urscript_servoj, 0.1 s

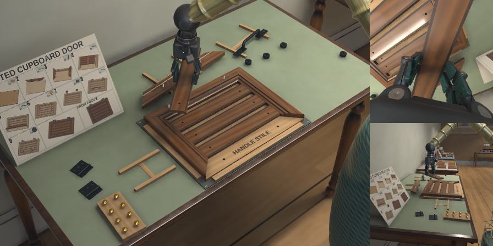R joints 133 8 19 90 -26 -49 87, 829 -131 176, 1 0 -100, 88 48 1, 56. Torso joints 607. Base. Camera -38 1002 1361, 43 -56 -70, -79 -62 1
servoj([2.3224, 0.1422, 0.3383, 1.5625, -0.4602, -0.8504, 1.5222])
rq_move(127)
set_torso([0.607])
set_base([0.000, 0.000, 0.0000])

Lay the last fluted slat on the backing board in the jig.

servoj([2.3836, 0.1266, 0.2961, 1.7073, -0.4267, -0.7624, 1.6567])
rq_move(154)
set_base([0.000, 0.000, -0.0005])
